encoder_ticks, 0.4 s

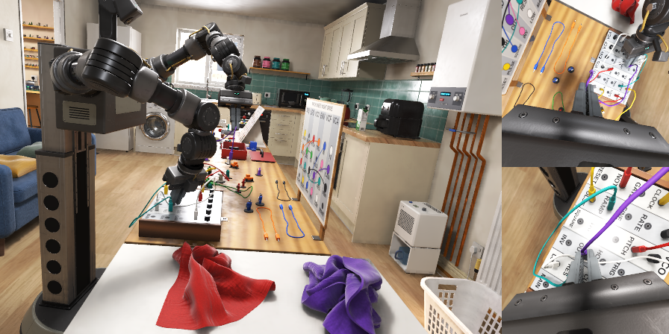R joints 100 49 -121 100 -66 31 0, 429 -328 864, -36 30 -88, 64 76 0, 9. L joints 123 -7 -118 80 -36 27 -58, 562 -133 1076, 14 -40 -90, -94 -34 0, 2. Torso joints 704. Base. Camera 710 -1260 1215, -7 97 -23, 99 10 10
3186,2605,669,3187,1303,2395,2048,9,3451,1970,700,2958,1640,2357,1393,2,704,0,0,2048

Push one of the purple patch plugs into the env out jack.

3187,2604,667,3179,1299,2404,2042,24,3450,1970,700,2959,1640,2356,1394,0,705,0,0,2048
